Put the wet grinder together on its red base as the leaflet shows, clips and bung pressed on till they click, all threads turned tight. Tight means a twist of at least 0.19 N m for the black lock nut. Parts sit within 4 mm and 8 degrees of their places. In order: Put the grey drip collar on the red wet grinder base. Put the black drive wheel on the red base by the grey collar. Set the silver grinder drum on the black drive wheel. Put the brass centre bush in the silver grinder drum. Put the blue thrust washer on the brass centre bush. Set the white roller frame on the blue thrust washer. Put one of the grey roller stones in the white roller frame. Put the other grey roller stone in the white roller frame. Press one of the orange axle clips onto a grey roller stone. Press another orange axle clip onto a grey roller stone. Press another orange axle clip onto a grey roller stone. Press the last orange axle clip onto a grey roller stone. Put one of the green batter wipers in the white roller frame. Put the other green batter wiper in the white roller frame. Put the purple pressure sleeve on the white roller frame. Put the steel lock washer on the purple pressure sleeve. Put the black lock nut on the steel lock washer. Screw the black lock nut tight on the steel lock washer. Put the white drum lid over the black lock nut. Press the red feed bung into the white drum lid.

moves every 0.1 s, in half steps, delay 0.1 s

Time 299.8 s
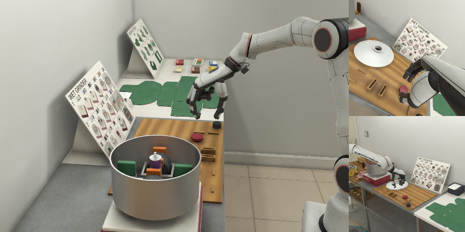C524 R535655602499600497401499512048t521532676i534601678m509601678r486557594l469556585e606562513

R535534591
R533536590503502499500
R533540590
R531540589504500500500
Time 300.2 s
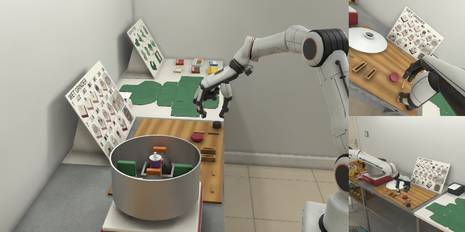C524 R543664623500600498401500512048t521532676i534601678m509601678r486557594l469556585e606574529

R528540581504500500500
R525540569
R518536546
R509526524
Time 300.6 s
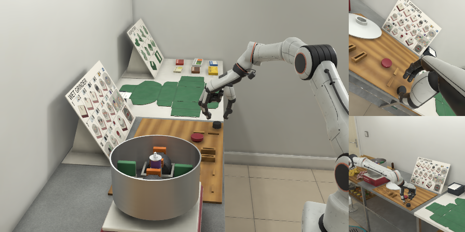C524 R549673638500600498401500512048t521532676i534601678m509601678r486557594l469556585e606588541

R503510508
hold
hold
hold
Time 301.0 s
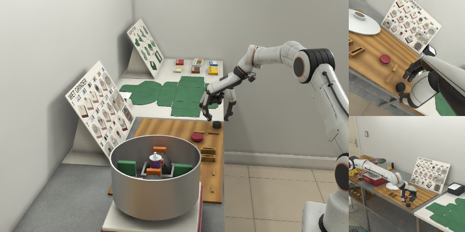C524 R549675639500600499401500512048t521532676i534601678m509601678r486557594l469556585e606589542

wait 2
R500498496
hold
R500498496
hold
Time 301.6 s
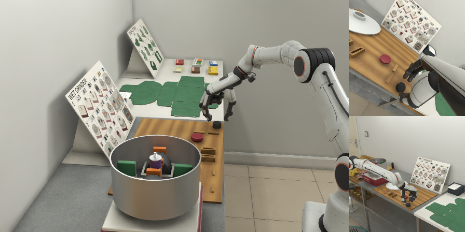C524 R549675639500600500401500512048t521532676i534601678m509601678r486557594l469556585e606588542

hold
R501496498
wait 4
R501508498
R501518498
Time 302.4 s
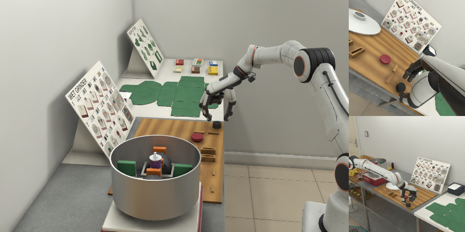C524 R549675639500600500401500512048t521532676i534601678m509601678r486557594l469556585e606588542

R499526497
R499526497
R501520498503500499500
R501512498
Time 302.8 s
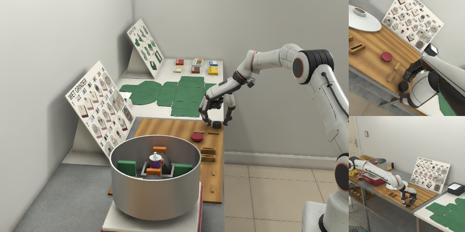C524 R549681639500600500401500512048t521532676i534601678m509601678r486557594l469556585e606590543

R501504498
hold
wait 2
Rt500505500i500496500m500496500
hold
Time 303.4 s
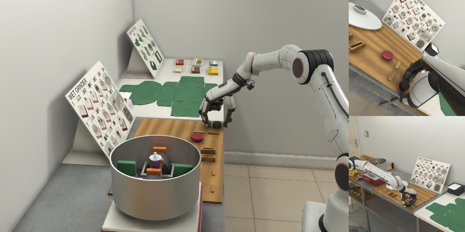C524 R549682639500600500401500512048t521532676i534601678m509601678r486557594l469556585e606590543

Ri500496500m500496500
Rt500504500i500496500m500496500
Ri500496500m500496500
Rt500504500i500496500m500496500
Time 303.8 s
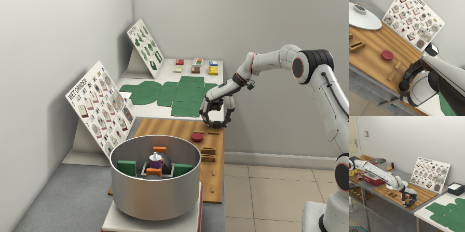C524 R549682639500600500401500512036t522538677i534595678m509595678r486557594l469556585e606590543

Rt500504500i500496500m500496500
Rt500499500i500501500m500496500
Rt500504499i500498500m500499500r500500499l501500499
Rt500511497i499496499m500497498r500500496l501500496
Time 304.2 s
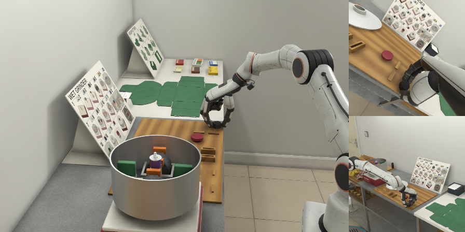C524 R549682639500600500401500512033t522538677i534593678m509592678r486557594l470556585e606590543

hold
Rr500500496l501501496
Rt501510498i500494499m500495499r500500496l501501496
Rr500500496
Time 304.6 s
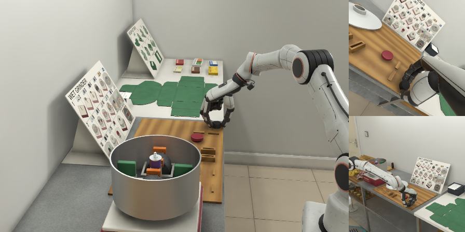C524 R549682639500600500401500512031t521541676i534593678m509592677r486557588l470557579e606590543

Rr500501496l500501497
Rt501511498m500494498r500501496l500501497
Rr499501496l500501497
R502488496t502512497i499494498r499501496l500501497
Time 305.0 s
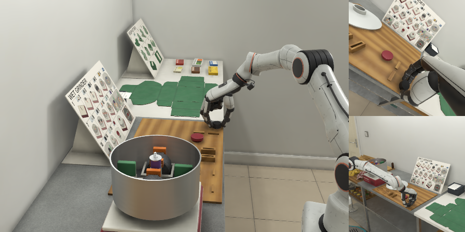C524 R549682639500600500401500512030t521541676i534592678m509592678r486558583l470558575e606590543

R500472496l500501497
R496452485500496500500t502513497m499494498r500502498l500501498
R488434464500488500500
R481428441500480500500t501513497r500502499
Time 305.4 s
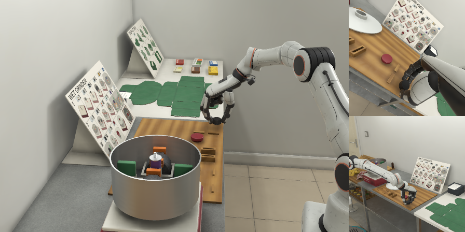C524 R547673635500600501400500508030t522541676i534592678m509591678r486559580l469559572e606585540

R474432422500474500500t501514496i498493498r499502499
R470442411498472499500
R468448403498468499500
R468454403498468499500
